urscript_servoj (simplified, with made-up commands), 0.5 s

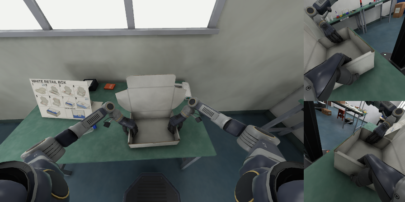R joints 43 59 -94 62 106 -81 -79, 417 -159 789, -30 -2 -95, -16 99 3, 7, tips 16 37 123, 21 59 125, 5 60 124, -13 56 121, -28 59 109. L joints 50 53 -92 72 98 -79 -67, 392 142 792, -33 -3 -94, 1 100 -3, 9, tips 17 -37 124, 21 -61 125, 4 -61 124, -12 -60 121, -28 -62 109. Torso joints 590. Base. Head 0 48. Camera 109 0 1450, 67 0 -74, 0 -100 0
right: servoj([0.7503, 1.0340, -1.6463, 1.0881, 1.8519, -1.4146, -1.3789])
right: rq_move(236)
right: set_thumb([0.016, 0.037, 0.123])
right: set_index([0.021, 0.059, 0.125])
right: set_middle([0.005, 0.060, 0.124])
right: set_ring([-0.013, 0.056, 0.121])
right: set_little([-0.028, 0.059, 0.109])
left: servoj([0.8728, 0.9215, -1.5997, 1.2550, 1.7152, -1.3845, -1.1717])
left: rq_move(232)
left: set_thumb([0.017, -0.037, 0.124])
left: set_index([0.021, -0.061, 0.125])
left: set_middle([0.004, -0.061, 0.124])
left: set_ring([-0.012, -0.060, 0.121])
left: set_little([-0.028, -0.062, 0.109])
set_torso([0.590])
set_base([0.000, 0.000, 0.0000])
set_head([0.0005, 0.8389])

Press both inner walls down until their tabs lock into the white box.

right: servoj([0.7081, 1.0342, -1.6652, 0.9765, 1.8961, -1.4368, -1.3450])
right: rq_move(228)
right: set_thumb([0.017, 0.036, 0.123])
right: set_index([0.021, 0.062, 0.125])
right: set_ring([-0.013, 0.059, 0.121])
right: set_little([-0.028, 0.062, 0.109])
left: servoj([0.8480, 0.9180, -1.5998, 1.1880, 1.7172, -1.3869, -1.1207])
left: rq_move(151)
left: set_thumb([0.016, -0.021, 0.124])
left: set_index([0.021, -0.077, 0.125])
left: set_middle([0.004, -0.077, 0.125])
left: set_ring([-0.012, -0.073, 0.122])
left: set_little([-0.028, -0.074, 0.109])
set_base([0.000, 0.000, -0.0001])
